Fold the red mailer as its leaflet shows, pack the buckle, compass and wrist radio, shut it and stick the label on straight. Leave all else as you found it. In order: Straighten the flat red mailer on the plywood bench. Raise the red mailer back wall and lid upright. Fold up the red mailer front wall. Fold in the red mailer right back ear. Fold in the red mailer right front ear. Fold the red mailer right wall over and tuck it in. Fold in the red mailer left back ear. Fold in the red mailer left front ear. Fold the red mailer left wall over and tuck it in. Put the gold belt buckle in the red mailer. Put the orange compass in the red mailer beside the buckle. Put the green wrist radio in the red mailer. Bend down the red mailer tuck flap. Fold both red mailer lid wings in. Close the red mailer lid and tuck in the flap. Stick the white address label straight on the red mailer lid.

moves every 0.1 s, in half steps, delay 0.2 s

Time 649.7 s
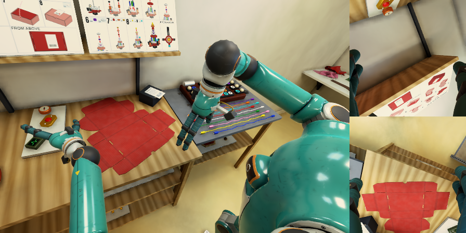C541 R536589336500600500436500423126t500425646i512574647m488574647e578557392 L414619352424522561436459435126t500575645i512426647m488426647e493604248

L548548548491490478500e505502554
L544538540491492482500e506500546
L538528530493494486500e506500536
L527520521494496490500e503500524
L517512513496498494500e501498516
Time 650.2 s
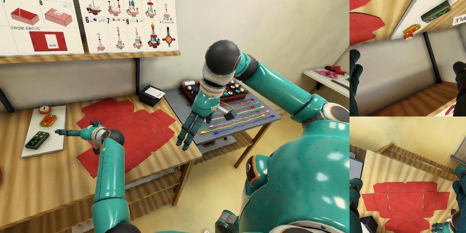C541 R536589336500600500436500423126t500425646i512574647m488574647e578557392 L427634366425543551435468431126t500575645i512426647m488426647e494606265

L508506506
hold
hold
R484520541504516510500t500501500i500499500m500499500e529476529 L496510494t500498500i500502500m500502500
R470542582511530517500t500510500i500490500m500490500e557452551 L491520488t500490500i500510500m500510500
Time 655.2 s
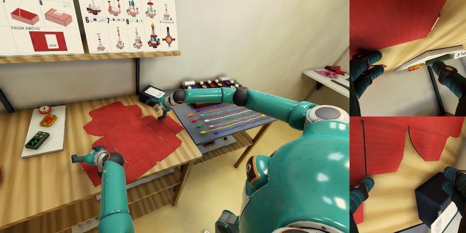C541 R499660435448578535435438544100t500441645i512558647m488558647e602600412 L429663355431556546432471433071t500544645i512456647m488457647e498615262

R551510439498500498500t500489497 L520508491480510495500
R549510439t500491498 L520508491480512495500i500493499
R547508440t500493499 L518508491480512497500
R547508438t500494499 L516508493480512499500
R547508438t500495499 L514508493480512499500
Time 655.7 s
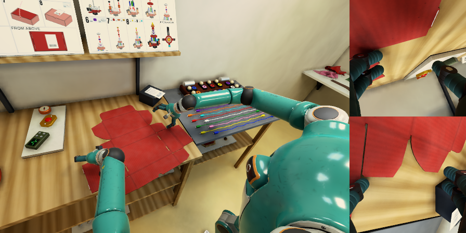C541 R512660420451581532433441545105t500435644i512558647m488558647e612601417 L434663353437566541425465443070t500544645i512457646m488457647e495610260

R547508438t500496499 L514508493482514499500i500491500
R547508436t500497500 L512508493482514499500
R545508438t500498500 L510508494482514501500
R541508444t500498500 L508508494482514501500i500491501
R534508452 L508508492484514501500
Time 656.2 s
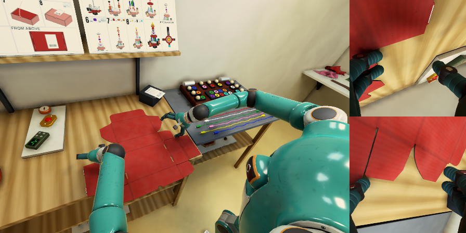C541 R524660404450581532433441545103t500437645i512558647m488558647e619604419 L437663352442573538420458458070t500544645i512457646m488457647e493605261

R526506461t500497499 L508508492484514501500
R517506473t500497499 L506510492486512501500
hold
R504506496t500497499 Li500493500
L502512494
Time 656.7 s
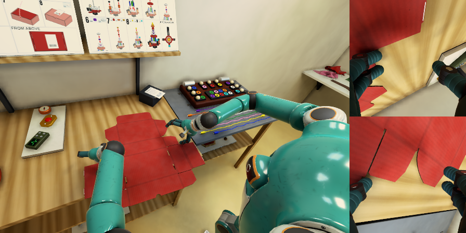C541 R531660395450581532433441545101t500440645i512558647m488558647e621608418 L439662351446576536416453472070t500544645i512456647m488457647e492602261

hold
R500492504498502502500 L508498492496502500500
R499470516492504508500 L519474489494504498500
R498462532481506521500t500500501 L543464480496508494500i500495500
R498480542472510531500t500503501e573494516 L570476462495512488500i500502500
R500498546464512536500e583506512 L590496447493514484500i500506500
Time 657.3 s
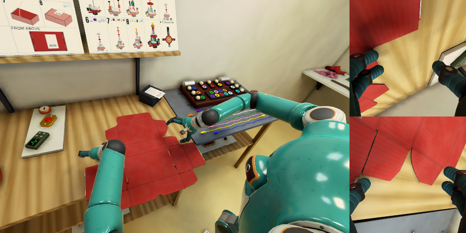C541 R530656397447580530437440549103t500437644i512558647m488558647e623607419 L442658350448578535415454475073t500544645i512451647m488457647e491600259

R498502546462512538500e582514504 L593498445493514484500i500506500
R500506546460512538500e576516498 L595502445493516484500
R500504546460510536500t500501500 L595498447495516484500i500502500
R500506546458508534500 L595500445495516484500
R498504546458508534500 L595500445495516484500i500501500
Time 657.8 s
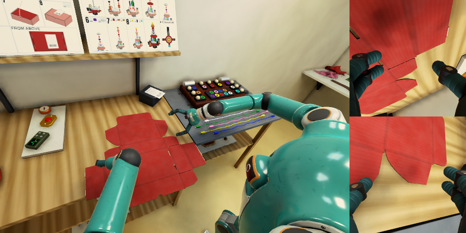C541 R529654409425566511463446576100t500440645i512558647m488558647e643608421 L466656336463585537407464489070t500544645i512456647m488457647e490594243

R496506540461506530500 L584502452497514486500
R496508534469504524500 L564504463497512488500
R495510528477502519500 L549504472498510490500
R493510526479502517500 L545504476500508492500
R494518534481502515500e453432524 L541520478500506494500
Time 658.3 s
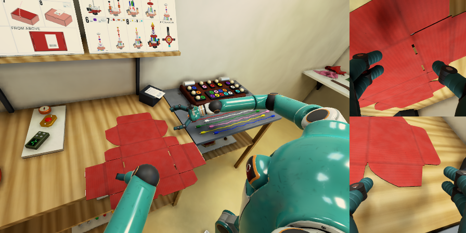C541 R528655419411546496479468593100t500441645i512558647m488558647e652608421 L488656324478590538403475502070t500544645i512457647m488457647e492589230

R490534543487502511500e441450515 L531546482500506494500
R491538530492500504500e450482504 L521556489
L510542494
L504528498
R502502498500500500500 L500526500
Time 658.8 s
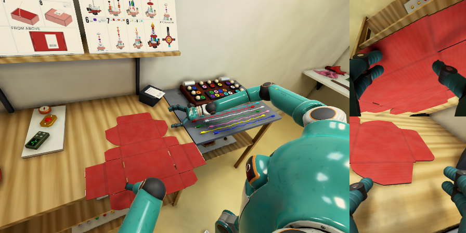C541 R526662427407536491483479596100t500441645i512558647m488558647e641596425 L497665320484591539402480507070t500544645i512457647m488457647e494592226

L500526500
L500526500
R482504497 L500520500i500499500
R449510490 L500510500
R427514484
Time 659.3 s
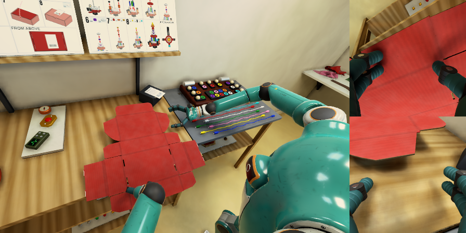C541 R526662427407536491483479596100t500441645i512558647m488558647e640596425 L497672320484591539402480507070t500544645i512458647m488457647e495596227

R421512482
R427510484 Li500499500
R435504481
R455502484 L500486500
R480500493 L498462500
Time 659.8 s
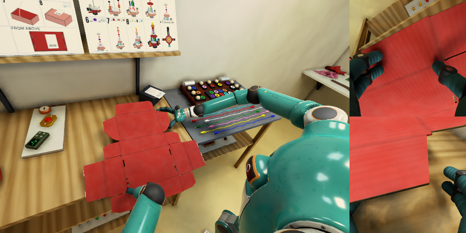C541 R507665423407536491482479596100t500441645i512558647m488558647e624601421 L497673320484591539402480507070t500544645i512457647m488457647e495597227

L498444504502500500500
L499438514508498500500
L492450536522492497500
L487476567542486492500
L484496587554482489500
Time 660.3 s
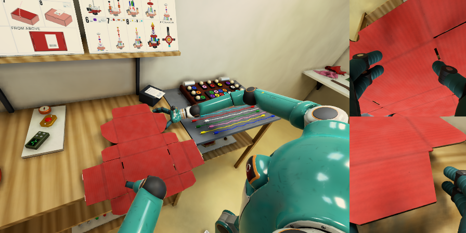C541 R503665421407536491483479596100t500441645i512558647m488558647e619602419 L497660322483589543402480504070t500544645i512457647m488457647e494591226

L483504595559482487500
L486516581551484487500
L491536555536490492500
L495544530522494497500
L499538512
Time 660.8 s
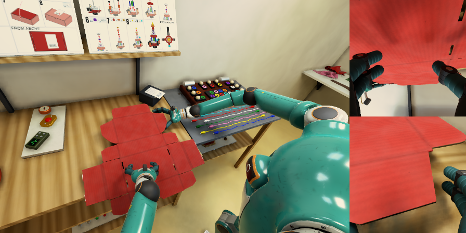C541 R503665421407536491483479596100t500441645i512558647m488558647e619602419 L492661344482563575402492483070t500544645i512457647m488457647e498607227

L500528502
L500530498i500500501
L498530498
hold
Li500498502
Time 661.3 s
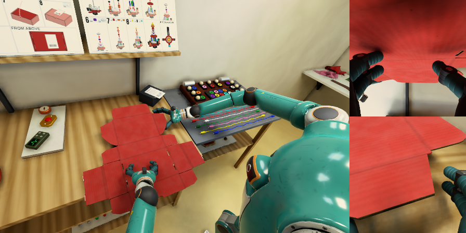C541 R503665421407536491483478596100t500441645i512558647m488558647e619603419 L492666347482557580402496481069t500544645i512458645m488457647e503616228

Li500497502
hold
R490484495498496500500 Li500496502
R475458487498490498500
R473436479498488496500
R487428471500490492500 Li500495502
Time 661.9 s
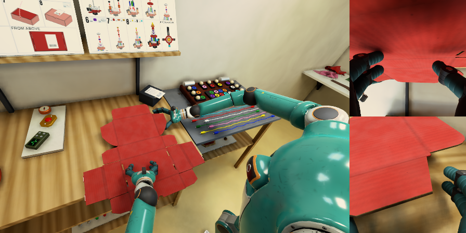C541 R503664421407536490481479596100t500441645i512558647m488558647e618602419 L492666348483557580402497482069t500544645i512459646m488457647e502616228

R498430462503494486500 Li500493502
R504430454511494477500
R505438444517492471500 Li500492502
R507448434522490465500 Li500491502
R508460425526490461500 Li500491502
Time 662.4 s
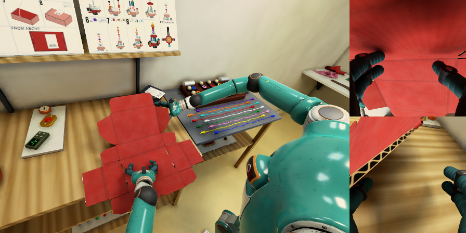C541 R501647412412545483471477593099t500441645i512558647m488558647e616582423 L492666348483557581402497481068t500544645i512460646m488457647e502616228

R508468423528490457500e421356436 Li500490502
R510486425528490455500e422386428 Li500490501
R510502425528488457500e435438439
R510522425524484457500e439480449 Li500489501
R507536432522484459500t500499501e435502449
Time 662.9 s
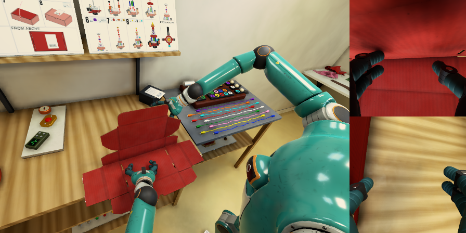C541 R504638394434575491452468582099t500441645i512558647m488558647e601550412 L492666348482556581402496481069t500544645i512459647m488457647e503616228

R501544442518484463500t500499500e437514449 Li500488500
R496552458514486469500t500498500
R493552472511488475500 Li500488500
R495548480507492482500t500496500 Li500488500
R495540486505496488500t500496499
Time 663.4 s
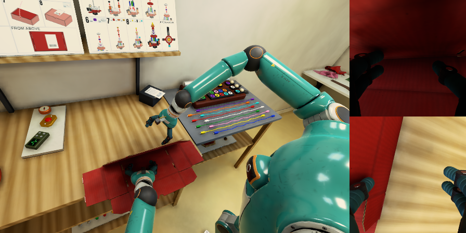C541 R506648378464593500431474567098t500443646i512558647m488558647e586551399 L491666348482556581402496481069t500544645i512458647m488457647e503616228

R498532490504498492500
R500530494504500496500 Li500487500
R498526498 L504524494494500502500
hold
Li500486500
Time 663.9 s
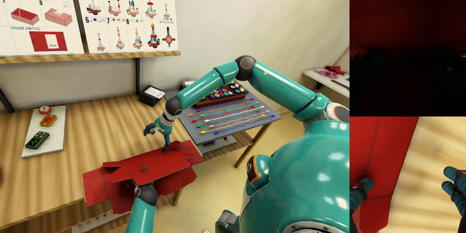C541 R506655375476597502425480563099t500441645i512558647m488558647e580558394 L491666348482556581402496481069t500544645i512459646m488457647e503616229

R498520500504502504500 L502524494
R498520500 Li500485500
R498520500t500496501
Re496506498 Li500485500
Re505524512 Li500484500
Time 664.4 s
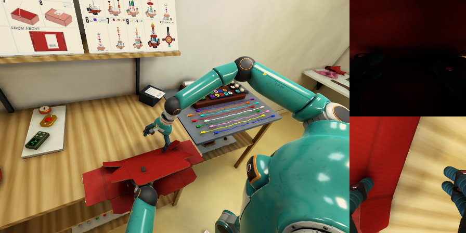C541 R506655374477597501424482563099t500442645i512558647m488558647e579559394 L491666348482556581402496481069t500544645i512459646m488457647e503616228

R500522500e511542523
Re513552525
Rt500495501e513556523
Rt500495500e515560521 Li500484500
R500520504506502504500t500495500e515562517
